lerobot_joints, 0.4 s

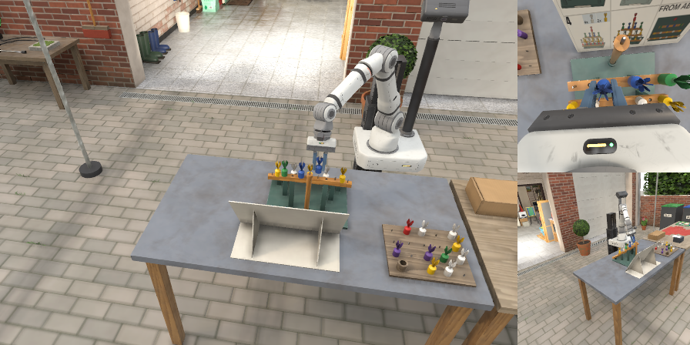R joints 42 22 93 17 50 -48, 539 -361 242, 36 -2 -93, -5 -100 0, 25. Torso joints 422. Base. Camera 1704 -461 1126, -78 -10 -62, -12 99 -1
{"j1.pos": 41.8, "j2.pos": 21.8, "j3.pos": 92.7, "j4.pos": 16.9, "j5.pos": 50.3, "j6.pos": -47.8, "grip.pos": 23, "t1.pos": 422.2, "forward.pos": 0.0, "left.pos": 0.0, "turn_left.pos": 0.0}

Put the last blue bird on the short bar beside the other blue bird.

{"j1.pos": 41.7, "j2.pos": 22.7, "j3.pos": 94.4, "j4.pos": 17.6, "j5.pos": 47.8, "j6.pos": -48.6, "grip.pos": 16, "t1.pos": 422.2, "forward.pos": 0.0, "left.pos": 0.0, "turn_left.pos": 0.0}
